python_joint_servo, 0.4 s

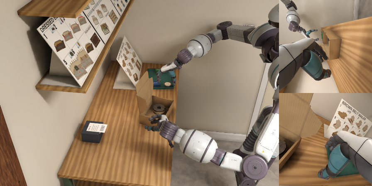R joints 59 68 -68 118 35 -73 78, 608 -364 967, -1 0 -100, 93 -38 -1, 93, tips 19 3 153, 30 116 155, 6 116 155. L joints 34 37 -29 95 -84 54 55, 715 114 967, 75 -43 -51, 47 88 -4, 40, tips 22 -28 153, 29 -88 154, 6 -88 154. Torso joints 563. Base. Camera 699 1495 2149, 5 -82 -57, -100 -5 0
right.servo_j([1.031, 1.191, -1.195, 2.058, 0.612, -1.272, 1.359])
right.gripper.move(0.093)
right.move_thumb(0.019, 0.003, 0.153)
right.move_index(0.030, 0.116, 0.155)
right.move_middle(0.006, 0.116, 0.155)
left.servo_j([0.600, 0.639, -0.514, 1.658, -1.468, 0.937, 0.959])
left.gripper.move(0.040)
left.move_thumb(0.022, -0.028, 0.153)
left.move_index(0.029, -0.088, 0.154)
left.move_middle(0.006, -0.088, 0.154)
torso.move(0.563)
base.move(0.000, 0.000, 0.000)

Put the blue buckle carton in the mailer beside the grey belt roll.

right.servo_j([1.027, 1.136, -1.161, 1.956, 0.587, -1.431, 1.540])
right.move_index(0.030, 0.117, 0.155)
right.move_middle(0.005, 0.116, 0.155)
left.gripper.move(0.039)
left.move_thumb(0.021, -0.028, 0.153)
